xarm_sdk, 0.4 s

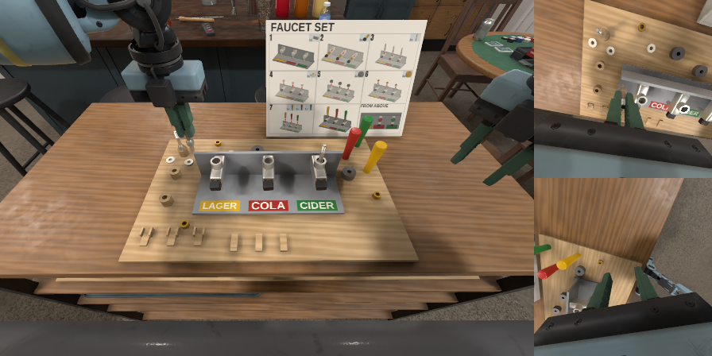R 405 -324 194, 0 0 -100, -86 -50 0, 40. L 522 159 171, 0 1 -100, 0 -100 -1, 7. Base. Head 0 51. Camera 185 0 437, 63 0 -78, 0 -100 0
right.set_servo_cartesian([405.4, -324.5, 193.7, -180.0, -0.3, -59.8])
right.set_gripper_position(309)
left.set_servo_cartesian([521.9, 159.5, 171.3, -179.7, 0.1, 0.2])
left.set_gripper_position(58)
base.move(0.0, 0.0, 0.0)
head.move(-0.1, 51.0)

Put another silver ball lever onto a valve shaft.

right.set_servo_cartesian([405.6, -324.3, 194.0, -179.9, -0.3, -59.8])
left.set_servo_cartesian([509.7, 84.9, 183.3, -179.9, 0.1, 0.2])
left.set_gripper_position(4)
base.move(0.0, 0.1, 0.0)
